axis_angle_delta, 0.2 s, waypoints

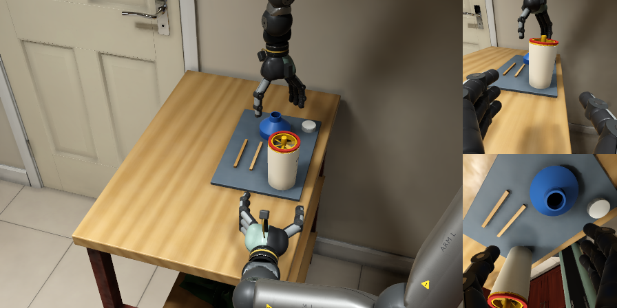R 543 -289 141, -10 17 -98, -66 -75 -7, 105, tips 0 -62 145, 23 62 147, 0 61 147, -23 61 147. L 467 53 106, 14 -99 -9, -99 -14 1, 103, tips 0 61 144, 23 -59 147, 0 -59 147, -23 -59 147. Base. Camera 280 896 1019, 24 -72 -66, -95 -31 -1

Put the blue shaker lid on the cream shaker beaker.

right position: 0.6 -2.0 -1.6; rotation: -0.13 -0.23 0.96 21.2; gripper: 9.9; thumb: 0.0 0.3 0.0; index: 0.0 -0.2 0.1; middle: 0.0 -0.1 0.1; ring: 0.0 -0.1 0.0
left position: 0.0 0.0 0.0; gripper: 10.2; thumb: 0.0 0.1 0.0; index: 0.0 0.0 0.1; middle: 0.0 0.0 0.1; ring: 0.0 0.0 0.1
base: 0.0 0.0 0.0
